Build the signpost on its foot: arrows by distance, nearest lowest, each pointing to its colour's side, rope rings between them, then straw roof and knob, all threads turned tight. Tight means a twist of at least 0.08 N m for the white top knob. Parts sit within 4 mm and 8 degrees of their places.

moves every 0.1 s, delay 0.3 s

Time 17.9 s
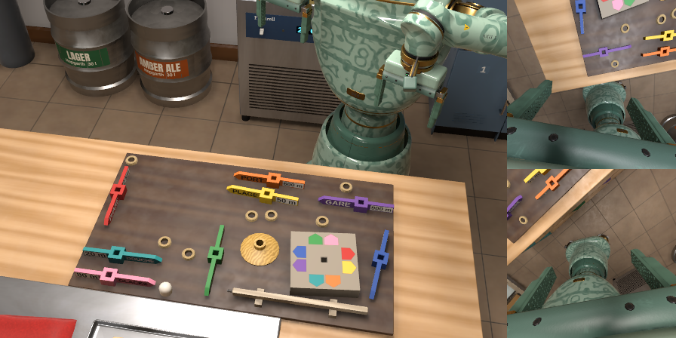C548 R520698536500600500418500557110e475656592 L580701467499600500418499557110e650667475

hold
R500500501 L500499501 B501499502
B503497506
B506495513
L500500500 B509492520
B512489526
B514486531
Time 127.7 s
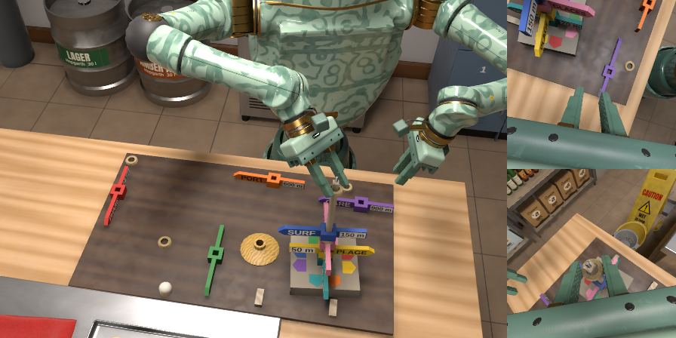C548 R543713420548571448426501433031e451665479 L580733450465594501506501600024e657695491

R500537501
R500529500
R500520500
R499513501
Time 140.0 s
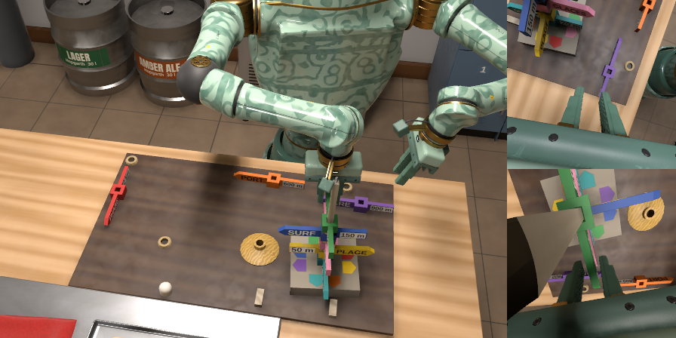C548 R542738439501600501400501506024e475678467 L580733450465593501506501600024e657695491

R500494503 L497503504500501501528
R500487508 L494508508500502503500
R499478516 L489515516500503506500
R498473526 L483522523501505509500
R492479539 L478530530502507512500
R486489549 L475535534502509514500
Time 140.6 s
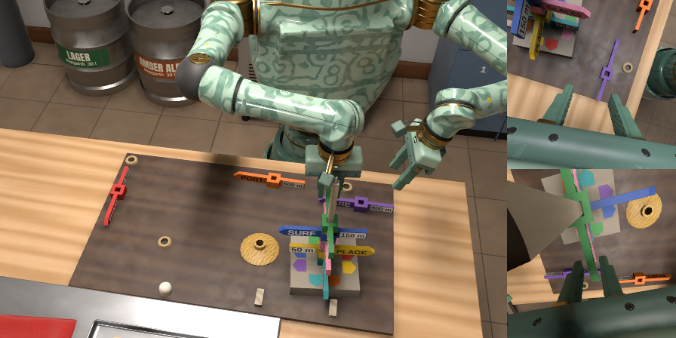C548 R542734441501600501400501506024e474677467 L578735453462592502508501600052e658697492

R483495555 L473536536502509515500
R483498556501500501500 L474536537503509514500
R484500553 L478531533503507513500
R485500547e488505504 L482525526503506511500
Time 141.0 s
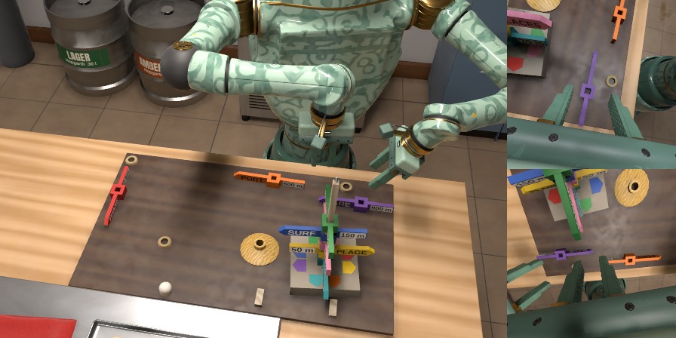C548 R537727462501600500400501506024e464672471 L567751468444582511520501598052e659715499

R489500534e492506502 L487518518502504507500
R493500521 L492511511501503504500
R497501510 L497505505
hold
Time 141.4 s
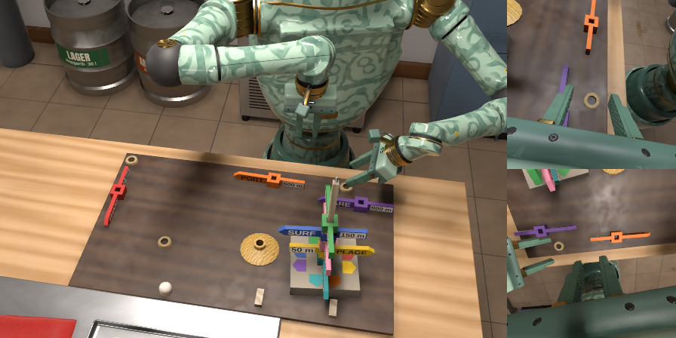C548 R532727480500600500400500506024e460672472 L560762478434572520529501596052e658726505

R500500501
R500499501
L500501500
L501506500
L500512501501500501500
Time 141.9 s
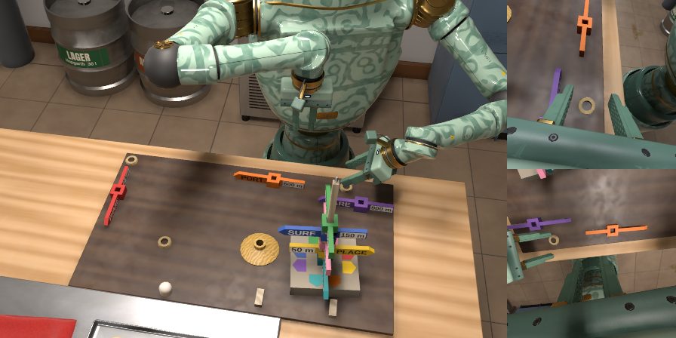C548 R531727484500600501400500506024e459673473 L558764480433571521531501595052e657729506

L500518501
L500522501
L500518501
L500512500
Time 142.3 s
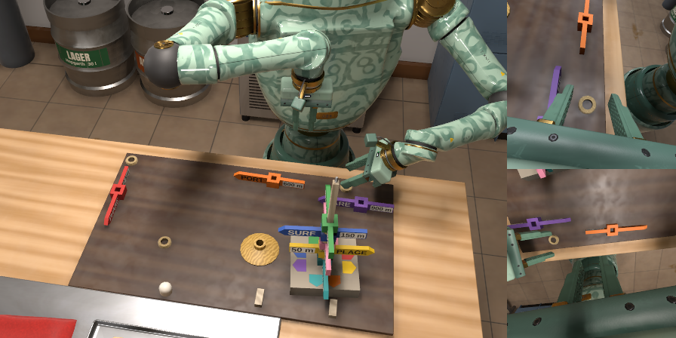C548 R531727484500600501400500506024e459673473 L558768480432570522531500595052e657731508

L500505500
hold
hold
L500500500500500500471
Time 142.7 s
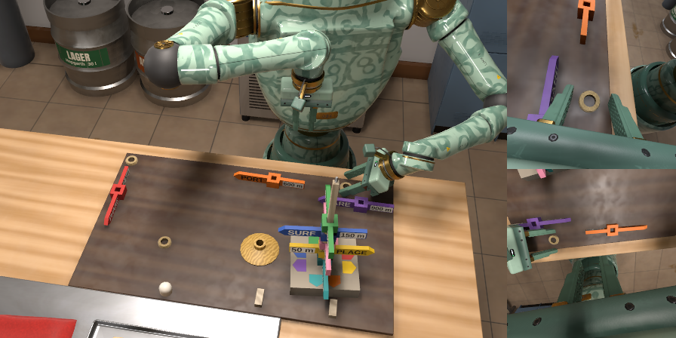C548 R531727484500600501400500506024e459673473 L558775480432570522531500595052e656734509

hold
hold
hold
L500496501
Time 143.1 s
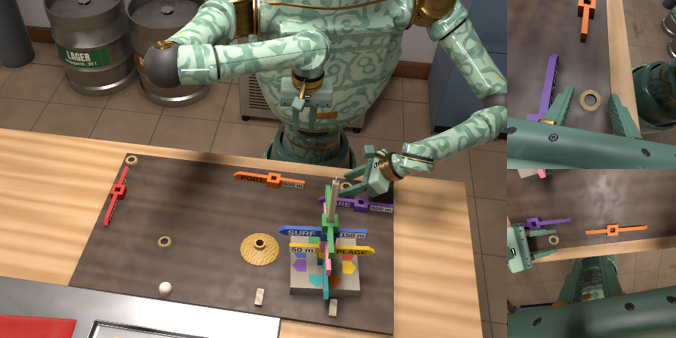C548 R531727484500600501400500506024e459673473 L558775480432570522531500595032e656734509

L500489501
L500478498500499500500
L498466495
L495458487500497500500
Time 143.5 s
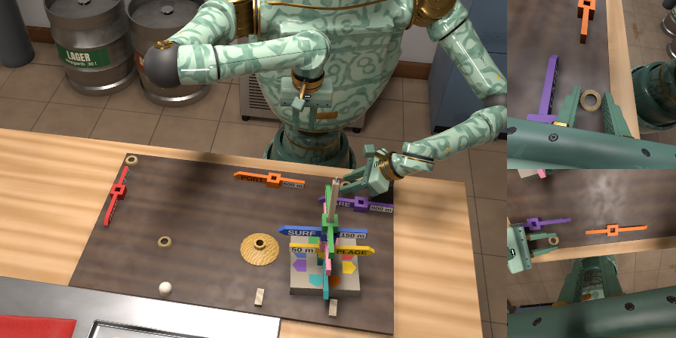C548 R531727484500600501400500506024e459673473 L558774480432570522531500595032e656734509

L492453477500494500500
L490451470500493500500
L489450467500492500500
L488451466500491500500
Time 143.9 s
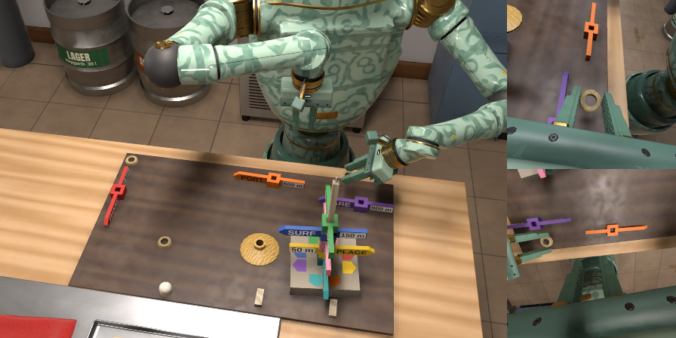C548 R531727484500600501400500506024e459673473 L557759476431570519527500596032e657728505

L488451466500491500500
L489451466500491500500
L489451466499491501500
L489452467499491501500
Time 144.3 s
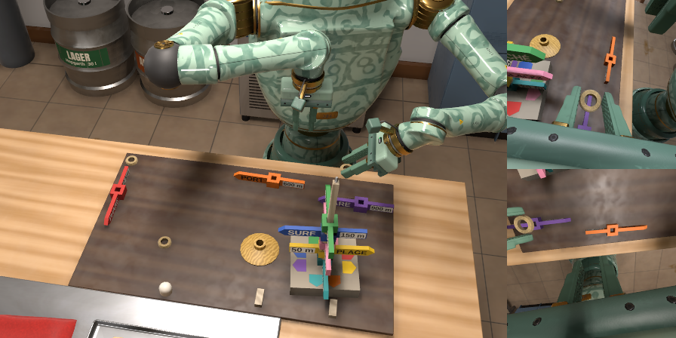C548 R531727484500600501400500506024e459673473 L551734460430570510513500599032e651713491

L489452467500491500500
L489451466500491500500
L488452465499491500500
L488456465499491500500
